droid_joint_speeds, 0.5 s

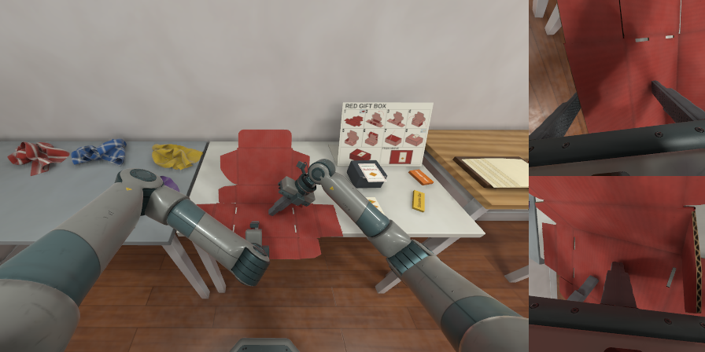R joints 39 23 -41 98 -112 86 -132, 588 -28 818, 0 58 -82, 0 -82 -58, 0. L joints 71 15 -118 127 -158 98 33, 482 33 772, 62 0 -78, 78 1 62, 128. Torso joints 707. Base. Head 0 43. Camera 135 0 1437, 73 0 -69, 1 -100 0

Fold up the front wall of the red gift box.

[0.00, 0.00, 0.00, 0.01, 0.00, 0.00, 0.00, 1.00, 0.19, -0.23, -0.14, 0.32, 0.05, 0.41, 0.38, 0.45, 0.000, 0.000, 0.000, 0.000, 0.00, 0.00]
